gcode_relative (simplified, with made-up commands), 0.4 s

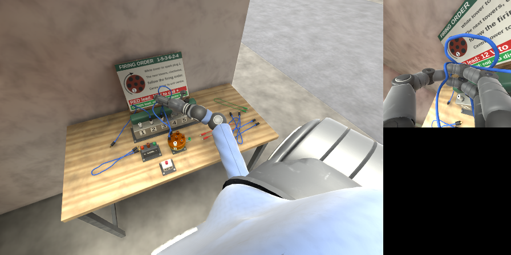R 792 -353 290, 94 33 -10, 14 -63 -77, 0, tips 0 -12 158, 15 7 161, -15 7 160. Base. Head -38 50. Camera 115 -55 900, 50 -40 -77, -62 -78 0

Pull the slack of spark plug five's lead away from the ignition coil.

G91 G1 X-2.9 Y-0.4 Z-0.3 A-0.3 B0.6 C0.0 S57.2
M100 (thumb) 0.0 -45.8 19.7
M100 (index) 0.0 47.2 17.9
M100 (middle) 0.0 44.7 18.4
